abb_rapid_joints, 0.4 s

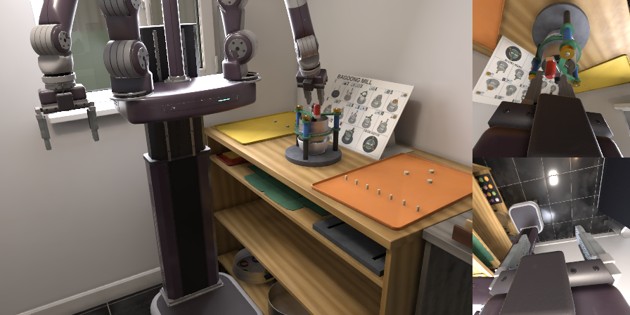R joints 43 -3 35 112 0 36 -43, 274 -389 300, 0 0 -100, 0 -100 0, 94. L joints 49 -8 51 122 -78 28 -32, 142 438 245, -26 39 -88, -84 -54 1, 35. Torso joints 874. Base. Camera 1229 -448 572, -83 42 -36, 47 88 -5
T_ROB_R: MoveAbsJ [43.3,-2.7,34.8,112.0,0.0,36.1,-43.3], vmax, fine, tool0;
T_ROB_R: g_MoveTo 94.0;
T_ROB_L: MoveAbsJ [49.0,-7.9,51.1,122.5,-78.2,27.6,-31.6], vmax, fine, tool0;
T_ROB_L: g_MoveTo 35.2;
Set_torso [873.8];
Set_base [0.0,0.0,0.0];

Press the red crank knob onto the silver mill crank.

T_ROB_R: MoveAbsJ [43.3,-4.3,38.4,109.8,0.0,36.1,-43.2], vmax, fine, tool0;
T_ROB_L: MoveAbsJ [42.3,-12.9,32.9,139.2,-62.2,31.7,-42.6], vmax, fine, tool0;
T_ROB_L: g_MoveTo 65.4;
Set_torso [878.1];
